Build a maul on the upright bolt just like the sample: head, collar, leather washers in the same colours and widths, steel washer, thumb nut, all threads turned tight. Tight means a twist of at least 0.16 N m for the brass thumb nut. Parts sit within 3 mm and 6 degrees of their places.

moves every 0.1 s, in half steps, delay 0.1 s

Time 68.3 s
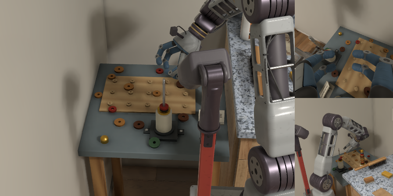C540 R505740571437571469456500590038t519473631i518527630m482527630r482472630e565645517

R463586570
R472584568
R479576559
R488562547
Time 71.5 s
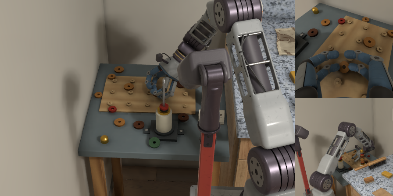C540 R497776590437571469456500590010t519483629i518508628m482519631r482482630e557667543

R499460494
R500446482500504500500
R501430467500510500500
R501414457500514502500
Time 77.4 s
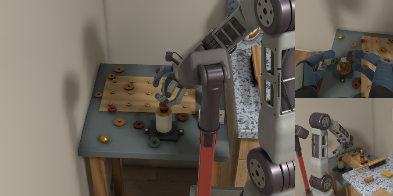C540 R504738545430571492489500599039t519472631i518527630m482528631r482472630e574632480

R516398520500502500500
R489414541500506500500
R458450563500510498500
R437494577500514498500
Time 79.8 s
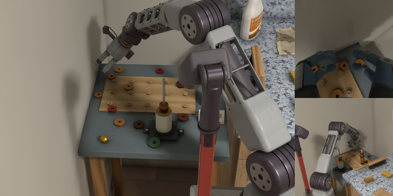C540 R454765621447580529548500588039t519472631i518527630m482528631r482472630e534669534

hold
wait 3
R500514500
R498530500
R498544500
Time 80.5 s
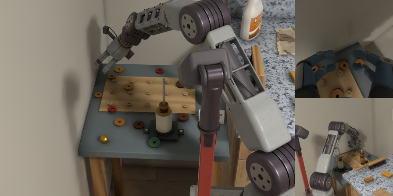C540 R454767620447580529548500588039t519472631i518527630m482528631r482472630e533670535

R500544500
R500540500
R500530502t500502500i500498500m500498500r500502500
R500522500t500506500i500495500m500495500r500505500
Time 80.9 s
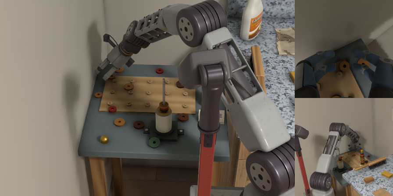C540 R454774620447580529548500588039t519472631i518527630m482528631r482472630e532673536

R500514500t500509500i500492500m500492500r500508500
Rt500511500i500489500m500489500r500511500
Rt500508500i500488500m500488500r500512500
Rt500506500i500495500m500498500r500502500
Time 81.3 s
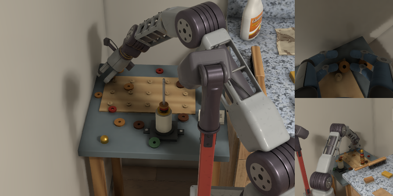C540 R454778621447580529548500588023t519481631i518520630m482521631r482479631e531675537

Rt500505500i500495500m500501499r500499499
Rt500495499i500499499m500496497r500504497
Rt500496498i500496497m500492496r500508496
Rt500497498i500495497m500489496r500511496
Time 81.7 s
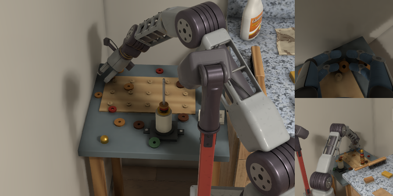C540 R454778620447580529548500588012t519485630i518513630m482519631r482481631e531675537

R500498500m500491497r500509497
R500492500r500510496
R500482500m500491496
R500472500
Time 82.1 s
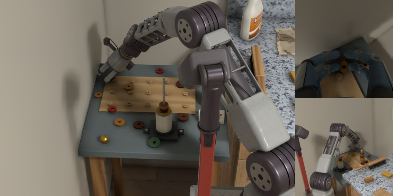C540 R454777620447580529548500588009t519484629i518509628m482518631r482482631e532675537

R506466489500498500500m500491496
R519464467500494502500
R533460441502488502500
R542452425504484503500
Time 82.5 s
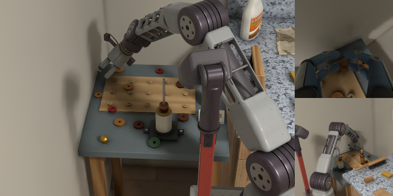C540 R456770616446579528546500589009t519484629i518508628m482518631r482482631e536666532

R548446416501480504500
R551444413501478504500
R549444412501478504500
R547442412501478504500
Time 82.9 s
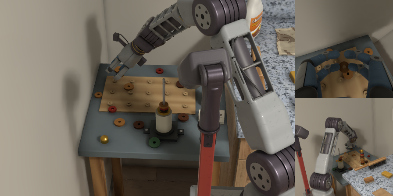C540 R466759599440577522533499594009t519484629i518508628m482518631r482482631e546652520

R549442414499476504500
R549440414499476504500
R549440414499478504500
R549440414499478504500
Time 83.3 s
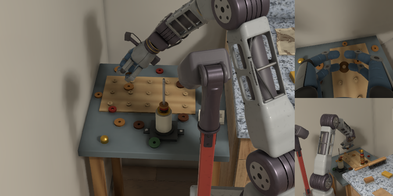C540 R474748584436575514520499598009t519484629i518508628m482518631r482482631e553644510

R549440414499478504500
R548438416499476504500
R548438416499476504500
R548438416499478504500
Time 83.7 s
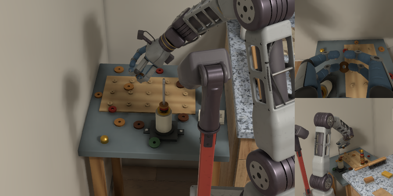C540 R484736566432573504505499600009t519484629i518508628m482518631r482482631e564636495

R547440420499480504500
R541446429497484504500
R532458443498488502500
R523472460
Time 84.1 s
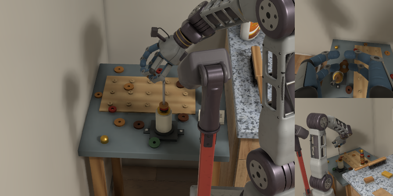C540 R494723548429571494491499600009t519484629i518508628m482518631r482482631e574631476

R513486478
R506496491
hold
hold
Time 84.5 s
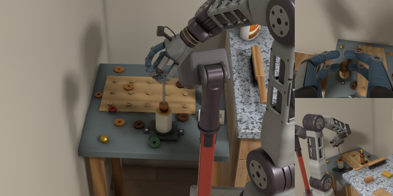C540 R497720544430571493489500599009t519484629i518508628m482518631r482482631e576631473

hold
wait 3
R512500502500500498500
R524500503501500494500
R530500504
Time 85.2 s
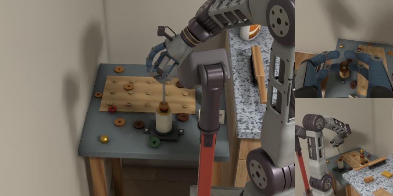C540 R499720544431572493489500599009t519484629i518508628m482518631r482482631e576631472

R524502503499500496500
R514506503
R504510501500500498500
R500514500
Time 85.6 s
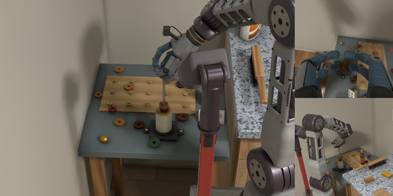C540 R502721545432573492489500599009t519484629i518508628m482518631r482482631e577631472

R500514500
R500516500
R500516500
R500520500
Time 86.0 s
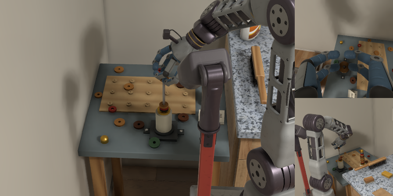C540 R502724545432573493489500599009t519484629i518508628m482518631r482482631e576631474

R500524500
R500536500
R500546500
R500556500
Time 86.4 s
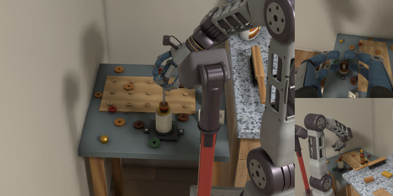C540 R502730545432573493489500599009t519484629i518508628m482518631r482482631e575631476

R500558500
R500560500
R500556500
R500548500
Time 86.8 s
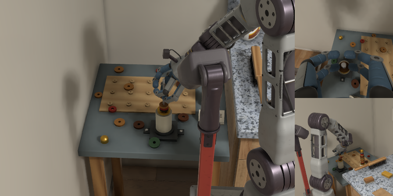C540 R502743545432573493489500599009t519484629i518508628m482518631r482482631e571633485

R500534500
R500522500t500497500i500504501m500495497r500505497
R500510500t500492502i500513503m500503499r500497499
R500506500t500489503i500518503m500509500r500491500
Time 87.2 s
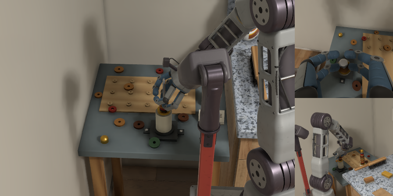C540 R502748545432573493489500599015t519481629i518512629m482518630r482482630e570634489

Ri500516502m500510500r500490500
hold
Rt500499500i500504500m500503500r500497500
Rt500500499r500499500
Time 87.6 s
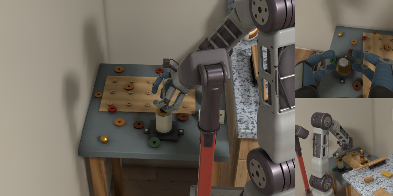C540 R502748545432573493489500599039t519473631i518527631m482528631r482473631e570634489

hold
R500498500
R500494500
R500486500
R500476500
R504468501t500498500i500502500m500501500r500499500
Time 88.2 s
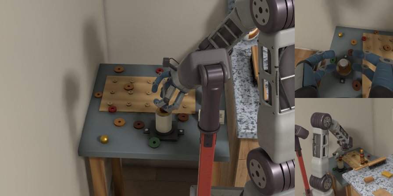C540 R502747545432573493489500599039t519473631i518527631m482528631r482473631e571633487

R527476506500502498500t500496500i500504500m500504500r500496500
R554492515501506496500
R566518528501512494500
R561542539501516494500m500501500
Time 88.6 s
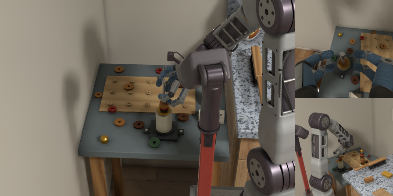C540 R509743547433574495492499600045t519469631i518531631m482531631r482469631e574632484

R546562544500516492500
R531572545500516492500
R516572540502514492500
R510564533501510494500
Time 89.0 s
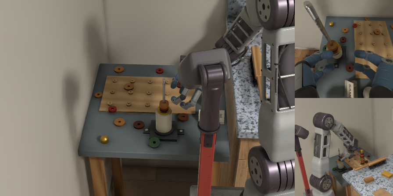C540 R518756556437578502503500600046t519469631i518531631m482531631r482469631e572635496

R504546521
R501530513500502498500
R499514504
hold
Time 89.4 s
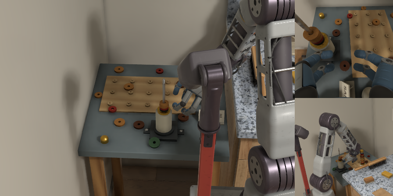C540 R519764560439579504506499600046t519469631i518531631m482531631r482469631e570638503

hold
hold
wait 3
R500514502
R500530502502500500500
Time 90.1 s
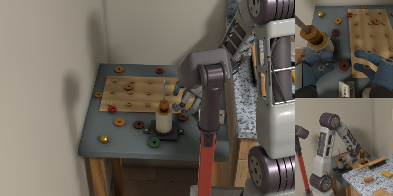C540 R518765560439579505506499600046t519469631i518531631m482531631r482469631e570638504

R502544502
R502544500502500502500
R500540500
R500530498i500498500m500498500r500502500
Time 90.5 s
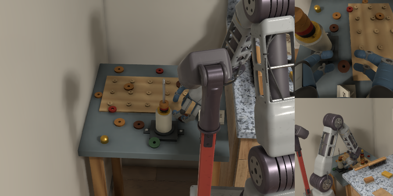C540 R519774560438578505506498600046t519469631i518531631m482531631r482469631e569642512

R500522498t500504500i500495500m500495500r500505500
R500514500t500508500i500491500m500492500r500509500
Rt500510500i500489500m500489500r500511500
Rt500511500i500488500m500488500r500512500
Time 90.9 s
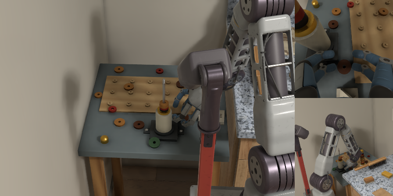C540 R518777560438578505506498600032t519476631i518524631m482524631r482476631e568644515

Rt500508500i500495500m500493500r500505500
Rt500506500i500495500m500501499r500499499
Rt500494499i500499499m500496498r500504498
Rt500494498i500496497m500493496r500508496
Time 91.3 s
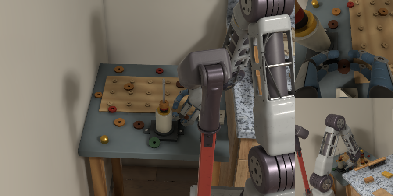C540 R519777560438578505506498600018t519483631i518517631m482523631r482477631e568643515

Rt500496498i500494497m500490496r500510496
R500498500r500510496
R500492500i500497499
R500482500t500501500
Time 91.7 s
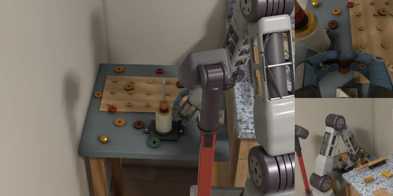C540 R518777560438578505506498600017t519478629i518512628m482522631r482479631e568643515

R500474500
R500460500500498500500
R498438498500494500500
R497416495500490502500
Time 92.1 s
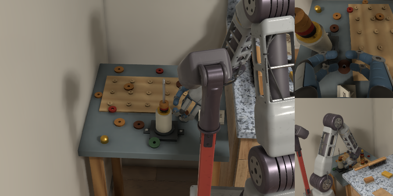C540 R518768560438578504505498600016t519479629i518511628m482522631r482479631e570640507

R493396492499486506500
R488386489499482506500
R482382486499480506500
R477384481499478506500
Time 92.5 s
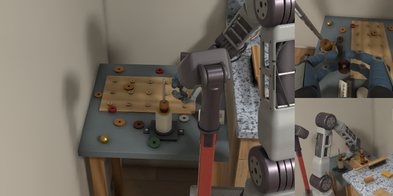C540 R516746558435576497493498600016t519479629i518511628m482522631r482479631e573634492

R472388478498480508500
R461392469496480507500
R450402463496480507500
R440424457496480507500
